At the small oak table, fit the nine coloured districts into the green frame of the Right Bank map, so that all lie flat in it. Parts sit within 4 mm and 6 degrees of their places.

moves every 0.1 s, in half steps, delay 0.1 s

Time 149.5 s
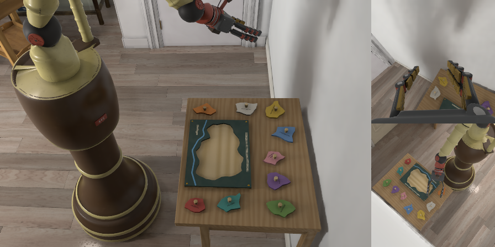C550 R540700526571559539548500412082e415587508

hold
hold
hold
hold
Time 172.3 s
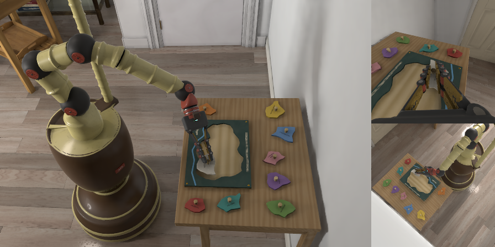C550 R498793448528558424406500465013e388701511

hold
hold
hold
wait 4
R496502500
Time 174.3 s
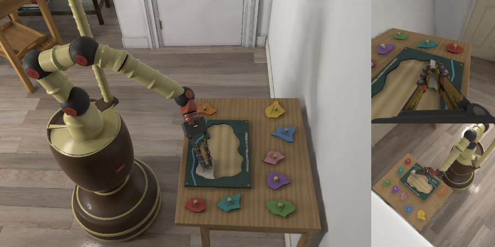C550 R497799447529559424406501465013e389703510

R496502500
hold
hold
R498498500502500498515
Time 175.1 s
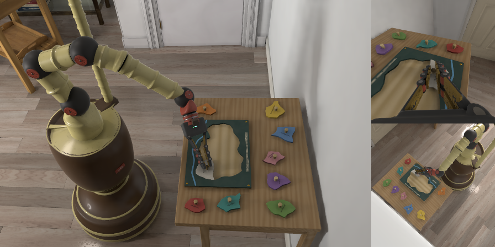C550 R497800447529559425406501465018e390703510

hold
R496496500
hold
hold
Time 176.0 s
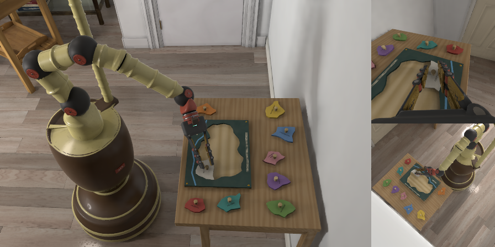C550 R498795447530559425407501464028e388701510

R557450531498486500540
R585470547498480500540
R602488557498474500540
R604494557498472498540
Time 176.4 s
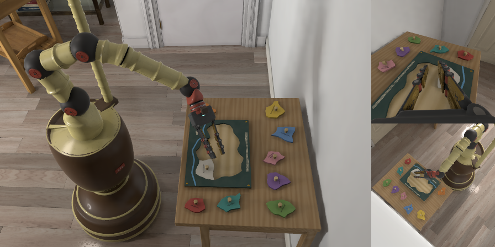C550 R514789456539558429412500453030e394700511

R602494557498472498540
R600494557500472498540
R602496559500472498538
R602496559498472498500
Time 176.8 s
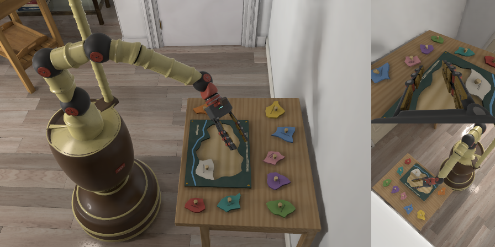C550 R538789469553558438424500436066e405703513

R602496559498472498500
R602496559500470498500
R602496559500470498500
R602496557500472496500
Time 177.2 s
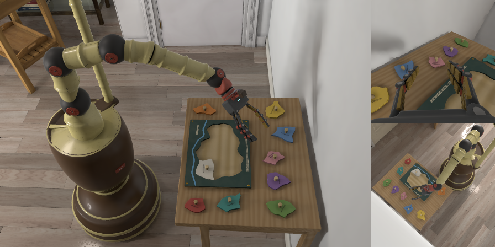C550 R559789481564557448437499422082e417707515

R602498557500472496500
R596502556498472498500
R577508546498478498500
R552514533500484496500
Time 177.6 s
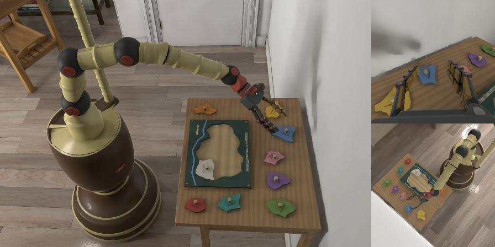C550 R577790491571557458449499414082e429713516

R526512517500490496500
R507506505500494498500
R498502500
hold
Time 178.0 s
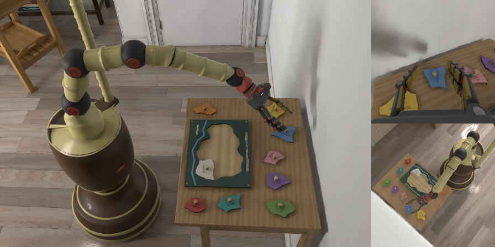C550 R580792493573556461454500411082e432715516

hold
hold
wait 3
R498502498500500500460
R500510496500500500460
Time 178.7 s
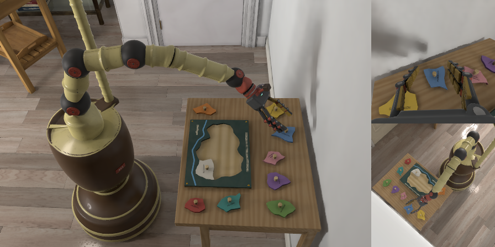C550 R580793493573556461454500411082e432715516

R503522494500500500460
R505526493
R503526494
R500520496500500498460
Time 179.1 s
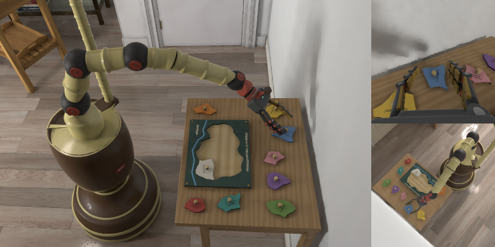C550 R582798491573556461453500411076e434719516

R496512500500500498460
R496504500500500498464
R498498500500500500500
R498496500
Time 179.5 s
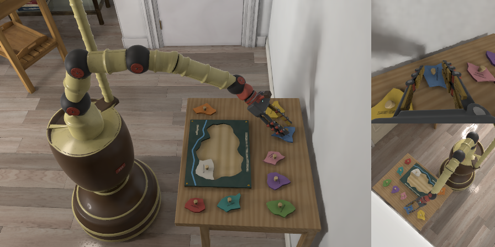C550 R582801491574556461454500411042e434721516

hold
R496496500500500500471
hold
hold
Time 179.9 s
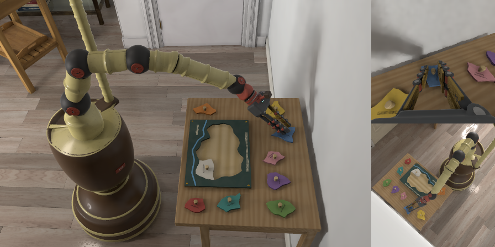C550 R582801491573556461453500412022e434721516

hold
hold
hold
hold
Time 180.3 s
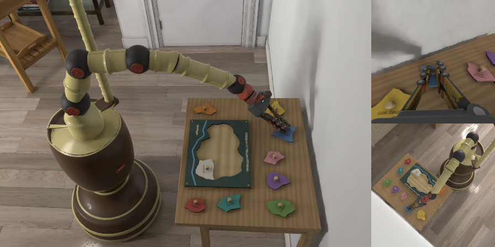C550 R582801491573556461453500412013e434721516

hold
hold
hold
R496488501
R496476501
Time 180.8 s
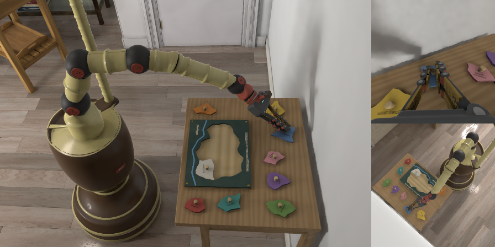C550 R582801491573556461453500412013e434720516

R498456500
R498446500
R496448500
R496460500
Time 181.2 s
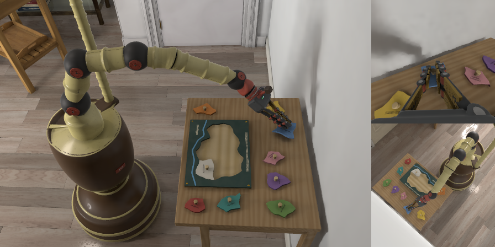C550 R582791491573556461453500411013e433715516

R498476500
hold
hold
R496496500
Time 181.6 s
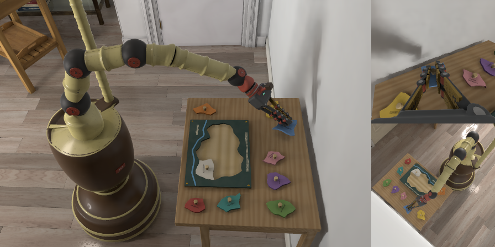C550 R582790491573556461453500412013e433714516

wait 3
R496494500
hold
hold
R489496493500504500500
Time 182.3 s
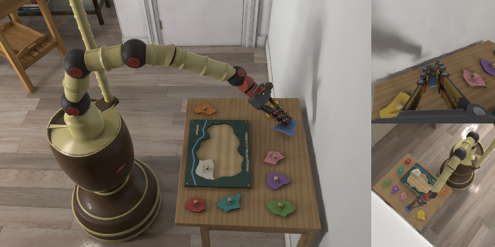C550 R582790491573556461453500412013e432713516

R478494485500508500500
R459494475500516500500
R442492465500524500500
R425494452500534500500
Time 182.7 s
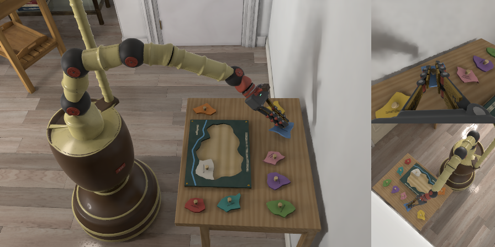C550 R573789485568556453443500418013e429712516

R414494443500540500500
R409494440498542500500
R407494438498542502500
R407494438498542502500
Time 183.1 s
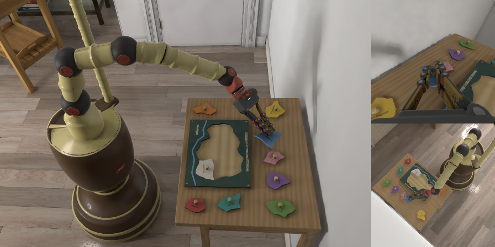C550 R555789473552556436422500437013e423709516

R407494438500544502500
R405496440500544502500
R405494440500544502500
R405494440498544502500
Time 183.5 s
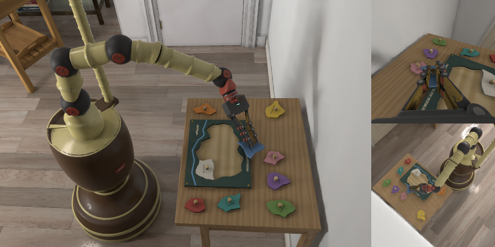C550 R539789463534556425409500459013e419706514

R407494438498542500500
R407500440500542500500
R410508443500540502500
R429520457500534502500
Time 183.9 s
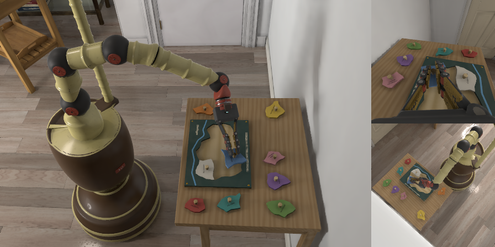C550 R521789450512556418401500486013e418705511

R453530472498522502500
R474526485498512502500
R487516492
hold
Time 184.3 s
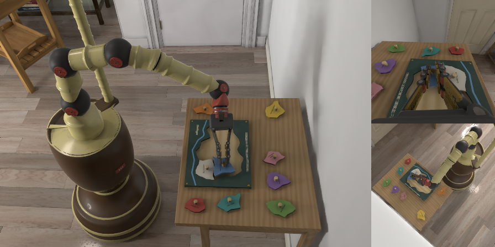C550 R515795446502555417400499496013e420708510

R496498501502500498500
Re492538499
R498496500
hold
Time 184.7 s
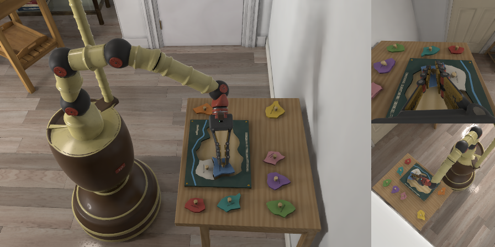C550 R515795446503556417400500496013e419708510

hold
Re494542499
Re494542501
Re494542499
Re494542499
Re494542499
Re494542499
Re494542499
R498498500
hold
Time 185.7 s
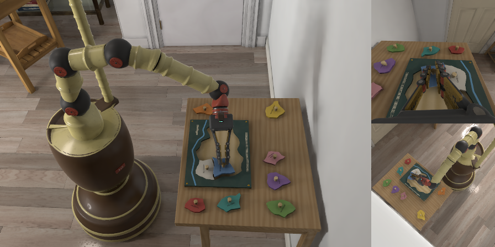C550 R515795446503556417400500496013e420708510

hold
Re494542501
Re494542501
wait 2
R496502500
R496508500500500498500
R496510500
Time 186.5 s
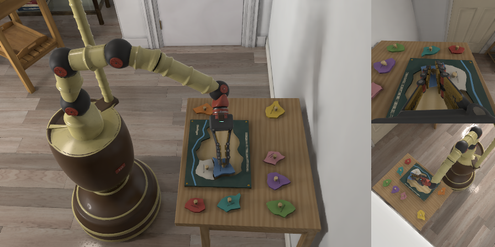C550 R515796446503556417400500496013e420708510

R496506500
R496504500
R498504500
R498502500
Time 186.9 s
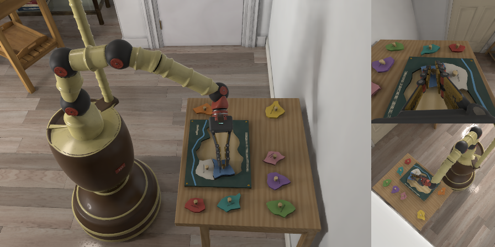C550 R514798446503556417400500496013e420709510

R498502500
R494500497
R493498495
R495498495
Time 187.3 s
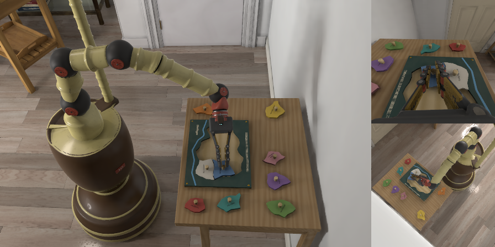C550 R514799446503556417400500496013e420709510

R496500500
hold
R496498500
hold
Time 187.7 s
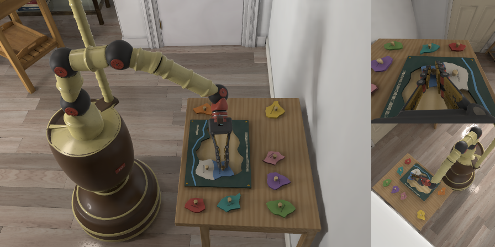C550 R514800446503556417400500496013e420709509

hold
R496498500500500500515
hold
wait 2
R498496500
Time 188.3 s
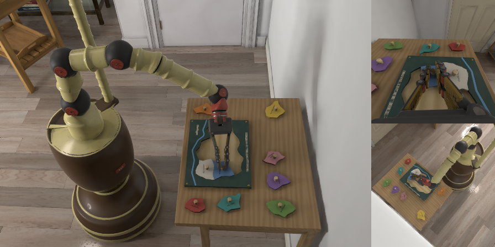C550 R514800446503556417400500496021e420709509

hold
hold
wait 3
R496486500
R498474502
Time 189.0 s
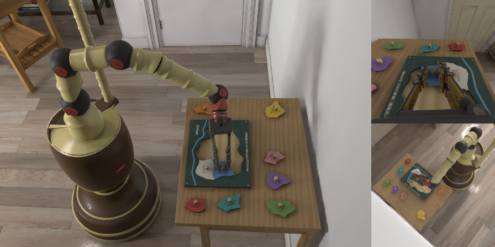C550 R514799446503556417400500496028e420709509

R505454509500498498500
R513444522500496498540
R533450546500492500540
R552470571500488502540
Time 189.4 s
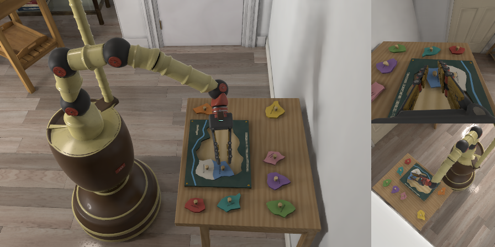C550 R516791449505556418400501494028e419705512

R564486587500486500540
R565494591500484500540
R564496588500484500540
R564496588500484500532
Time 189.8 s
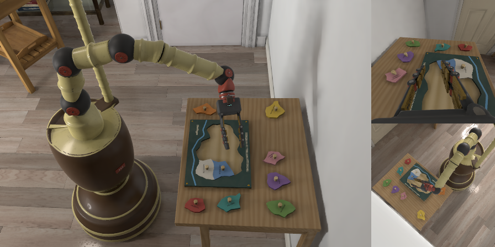C550 R531789469514556419401500483059e425708519

R566496589500482498500
R565496591500482498500
R565496591502482498500
R565496591502482500500
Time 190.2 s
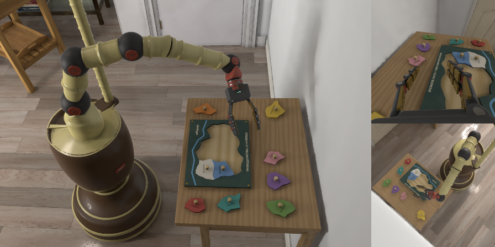C550 R545789487523556421404500472082e431713526

R566496589500482500500
R566496589500482498500
R566496589500482498500
R563496590500482498500
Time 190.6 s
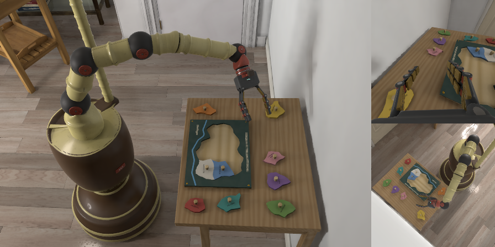C550 R559789506532557424408500461082e439719534

R564500588500484498500
R560504582500484498500
R546508564500486498500
R531512544500490498500
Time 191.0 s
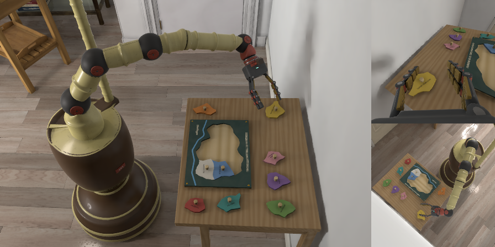C550 R571790522539557427412500453082e446728542

R515510522
R505506509
hold
R496496500500498500500
